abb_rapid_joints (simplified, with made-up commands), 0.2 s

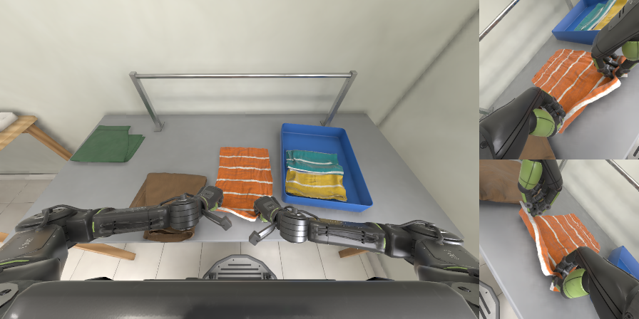R joints 30 44 -82 129 2 -70 65, 310 -80 25, 1 1 -100, 92 40 2, 0, tips 17 44 122, 22 57 125, 4 56 124, -13 53 122, -27 54 110. L joints 38 44 -82 131 9 -76 67, 333 87 60, 1 1 -100, -94 34 0, 0, tips 15 -50 120, 22 -56 124, 5 -53 124, -13 -51 122, -28 -53 109. Torso joints 472. Base. Head 0 52. Camera 97 0 653, 61 0 -79, 0 -100 0
T_ROB_R: MoveAbsJ [30.2,44.2,-82.0,128.6,1.8,-69.5,65.0], v10, fine, tool0;
T_ROB_R: g_MoveTo 0.0;
T_ROB_R: Set_thumb [17.3,43.9,121.7];
T_ROB_R: Set_index [21.7,57.2,125.1];
T_ROB_R: Set_middle [4.2,55.7,124.1];
T_ROB_R: Set_ring [-12.6,52.6,121.9];
T_ROB_R: Set_little [-27.3,54.3,109.7];
T_ROB_L: MoveAbsJ [38.3,44.0,-82.1,131.2,9.3,-76.3,67.3], v10, fine, tool0;
T_ROB_L: g_MoveTo 0.0;
T_ROB_L: Set_thumb [15.1,-49.6,120.2];
T_ROB_L: Set_index [21.8,-55.7,124.5];
T_ROB_L: Set_middle [4.6,-53.5,124.0];
T_ROB_L: Set_ring [-12.6,-51.4,121.6];
T_ROB_L: Set_little [-27.9,-53.4,109.3];
Set_torso [471.6];
Set_base [0.0,0.0,0.0];
Set_head [0.0,52.1];

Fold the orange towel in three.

T_ROB_R: MoveAbsJ [32.6,44.6,-80.5,130.7,6.3,-72.1,63.4], v100, fine, tool0;
T_ROB_R: Set_thumb [17.7,60.0,114.4];
T_ROB_R: Set_index [20.1,43.6,120.0];
T_ROB_R: Set_middle [4.3,50.9,122.3];
T_ROB_R: Set_ring [-12.6,52.1,121.9];
T_ROB_R: Set_little [-27.1,53.7,109.7];
T_ROB_L: MoveAbsJ [39.1,44.4,-81.2,131.6,11.1,-76.3,66.8], v50, fine, tool0;
T_ROB_L: Set_thumb [16.9,-59.3,115.7];
T_ROB_L: Set_index [20.5,-45.6,120.4];
T_ROB_L: Set_middle [4.0,-51.4,122.7];
T_ROB_L: Set_ring [-12.6,-51.3,121.6];
T_ROB_L: Set_little [-27.8,-53.4,109.3];
